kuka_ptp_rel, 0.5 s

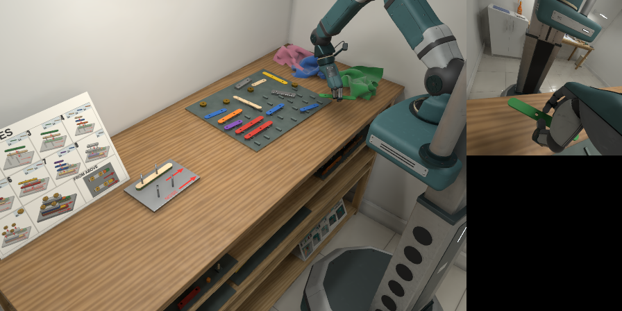R joints 7 51 95 68 -150, 460 -80 89, -5 -30 -95, -85 51 -11, 7, tips 17 31 107, 18 61 109, 6 44 63. Torso joints 719. Base. Camera -382 1073 924, 60 -48 -64, -60 -80 3

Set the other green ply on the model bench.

PTP_REL {A1 2.87, A2 0.04, A3 0.92, A4 2.47, A5 -7.83}
GRIP(3.8)
SET_thumb({thumb_x 0.2, thumb_y -3.0, thumb_z 0.6})
SET_index({index_x -0.9, index_y 3.7, index_z 1.2})
SET_middle({middle_x 0.0, middle_y 0.0, middle_z 1.1})
